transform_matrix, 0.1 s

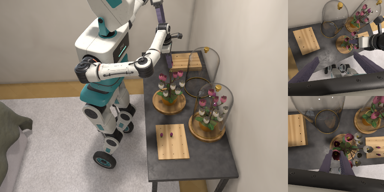R 398 150 283, 21 4 -98, 19 -98 1, 26. L 282 325 445, 33 -27 -90, 18 -92 34, 128. Base. Camera 677 -1008 1336, -24 61 -75, 93 36 -1
right matrix: 0.959 0.192 0.209 0.398 0.189 -0.981 0.036 0.150 0.212 0.005 -0.977 0.283; gripper: 0.026
left matrix: 0.927 0.180 0.330 0.282 0.275 -0.923 -0.269 0.325 0.256 0.340 -0.905 0.445; gripper: 0.128
base: 0.000 0.000 0.000

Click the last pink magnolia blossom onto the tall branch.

right matrix: 0.959 0.192 0.208 0.398 0.189 -0.981 0.036 0.151 0.211 0.005 -0.977 0.278; gripper: 0.020
left matrix: 0.927 0.180 0.330 0.281 0.275 -0.923 -0.269 0.325 0.256 0.340 -0.905 0.445
